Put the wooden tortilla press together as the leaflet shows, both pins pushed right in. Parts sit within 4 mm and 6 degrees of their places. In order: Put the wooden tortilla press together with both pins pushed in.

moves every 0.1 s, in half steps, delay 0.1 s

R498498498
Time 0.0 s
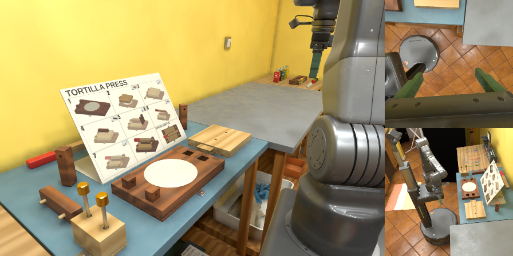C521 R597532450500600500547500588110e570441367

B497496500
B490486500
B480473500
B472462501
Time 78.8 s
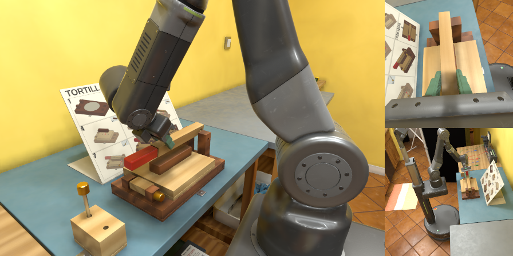C521 R480574402532577554581507442029e501450348

R500526502495500495500
R500528500
R502516500500500500500
hold
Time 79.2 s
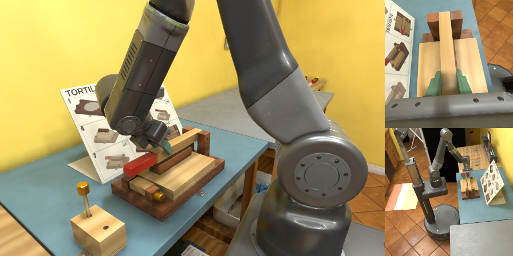C521 R480579403536578551581500442029e495453351

R502500500
hold
R502500500500500500516
hold
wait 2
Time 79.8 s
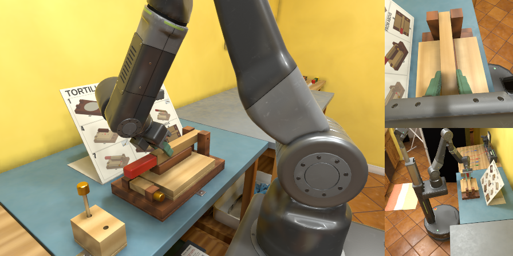C521 R480580403537578551581500442029e494454351

hold
hold
hold
hold
R495482489
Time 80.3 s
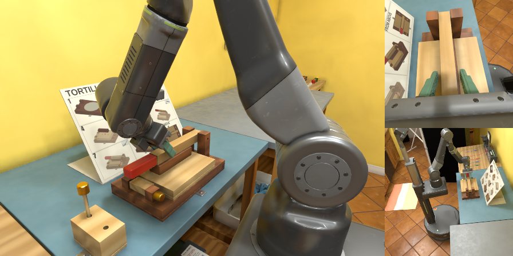C521 R480580403537578551581500442045e494454351

R485466476498500500500
R475458463489500505500
R466460456475498511500
R459472447456498520500
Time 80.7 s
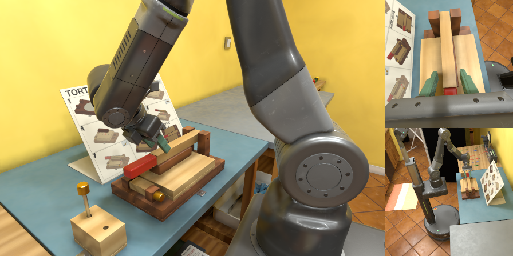C521 R476573397534582547581499442045e499450347

R454484439439496528500
R450492436429494533500
R448494434428494535500
R447494432428492537500
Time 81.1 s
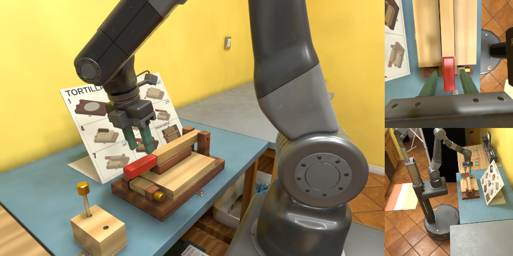C521 R464570382512599501585490448045e511445347

R449492432430490539500
R452490435430490539500
R454490437430490541500
R456492441434490540500
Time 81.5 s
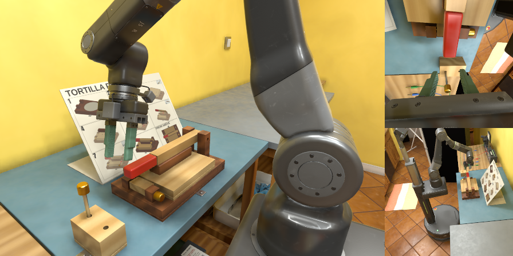C521 R455568370490590458591491459045e511446353

R463494446440492540500
R470502455455496530500
R481508464470498518500
R491508479485500508500
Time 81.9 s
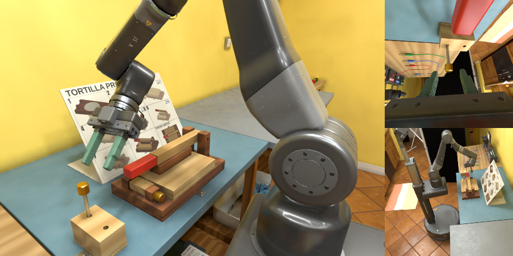C521 R447568360473564428594500465045e503452364

hold
hold
hold
hold
R502500498
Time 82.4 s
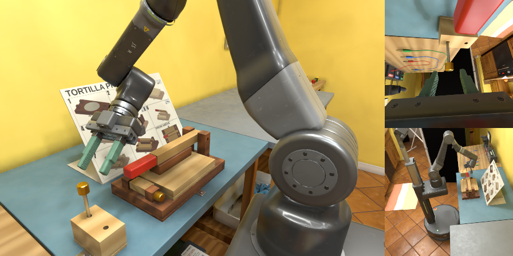C521 R446569358472560425594500465045e500454366

hold
hold
R502500498
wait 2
R498508486
R495518474
R492522469498500500500
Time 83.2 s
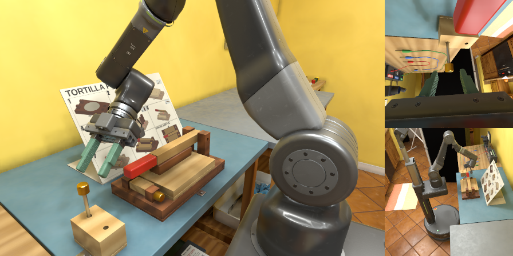C521 R445571355472560425594500465045e498455366

R490522471
R491520473
R495516476
R498508486
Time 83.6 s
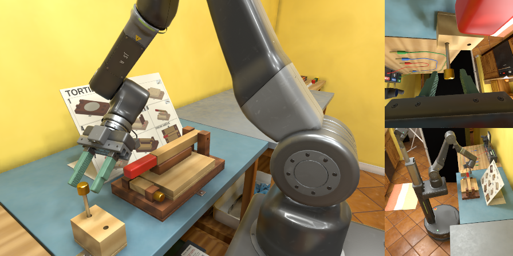C521 R443575350472560425594500465045e494457365

hold
R502500500
R502500500500500500460
R502498498500500500460
R502498498500500500460
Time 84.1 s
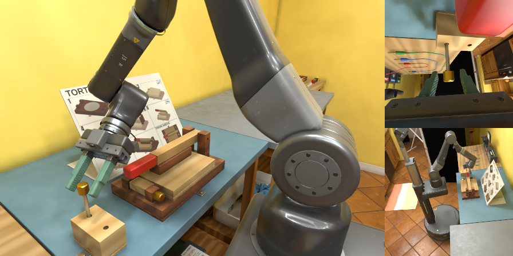C521 R443576349472560425594500465045e494457365

R502498500500500502460
hold
hold
hold
